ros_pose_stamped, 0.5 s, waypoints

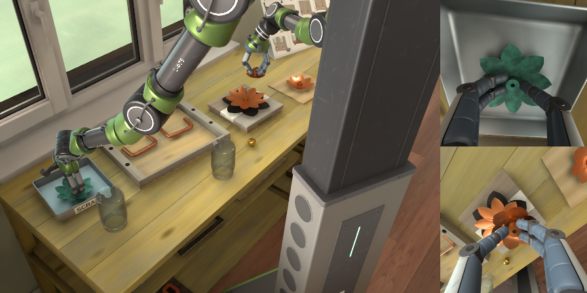R 679 -208 169, 0 0 -100, -30 -95 0, 12, tips 0 -16 145, 12 13 146, -12 14 146. L 491 564 24, 0 0 -100, 97 25 0, 20, tips 0 18 145, 12 -18 146, -12 -19 145. Base. Camera -629 580 1059, 69 -33 -64, -43 -90 1
right_pose: {position: {x: 0.6790, y: -0.2081, z: 0.1691}, orientation: {x: 0.988, y: -0.153, z: -0.001, w: 0.002}}
right_gripper: {position: 0.0120}
right_thumb: {thumb_x: 0.0000, thumb_y: -0.0158, thumb_z: 0.1453}
right_index: {index_x: 0.0115, index_y: 0.0128, index_z: 0.1463}
right_middle: {middle_x: -0.0115, middle_y: 0.0139, middle_z: 0.1463}
left_pose: {position: {x: 0.4907, y: 0.5636, z: 0.0237}, orientation: {x: 0.610, y: 0.792, z: 0.001, w: 0.001}}
left_gripper: {position: 0.0195}
left_thumb: {thumb_x: 0.0000, thumb_y: 0.0180, thumb_z: 0.1446}
left_index: {index_x: 0.0115, index_y: -0.0180, index_z: 0.1457}
left_middle: {middle_x: -0.0115, middle_y: -0.0191, middle_z: 0.1455}
base: {forward: 0.0000, left: 0.0000, turn_left: 0.000}

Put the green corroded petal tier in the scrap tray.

right_pose: {position: {x: 0.6787, y: -0.2069, z: 0.1692}, orientation: {x: 0.989, y: -0.151, z: -0.002, w: -0.002}}
right_gripper: {position: 0.0000}
right_thumb: {thumb_x: 0.0000, thumb_y: -0.0106, thumb_z: 0.1435}
right_index: {index_x: 0.0115, index_y: 0.0083, index_z: 0.1447}
right_middle: {middle_x: -0.0115, middle_y: 0.0099, middle_z: 0.1451}
left_pose: {position: {x: 0.4912, y: 0.5627, z: 0.0360}, orientation: {x: 0.611, y: 0.791, z: -0.001, w: 0.001}}
left_gripper: {position: 0.0272}
left_thumb: {thumb_x: 0.0000, thumb_y: 0.0225, thumb_z: 0.1462}
left_index: {index_x: 0.0115, index_y: -0.0215, index_z: 0.1467}
left_middle: {middle_x: -0.0115, middle_y: -0.0210, middle_z: 0.1461}
